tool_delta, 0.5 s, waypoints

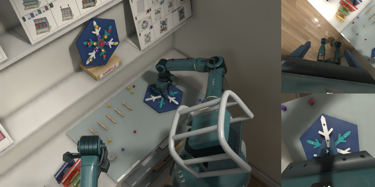R 145 1301 1058, 17 97 -18, -69 -1 -72, 12. L -155 966 423, 0 100 0, 27 0 96, 110. Base. Camera 1354, -1 77 64, 100 1 0

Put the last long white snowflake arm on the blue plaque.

R497500510500500499488 B500500500
